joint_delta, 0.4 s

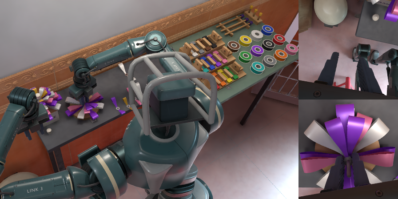R joints 107 3 -110 82 -70 75 -118, 450 49 831, 0 0 -100, 20 -98 0, 16. L joints 131 73 -109 123 -69 100 -133, 340 305 949, 1 0 -100, -6 -100 0, 35. Torso joints 253. Base. Camera -297 422 1943, 42 -44 -79, -61 -78 11

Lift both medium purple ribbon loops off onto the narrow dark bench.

R502500502500501502500499 B500500500
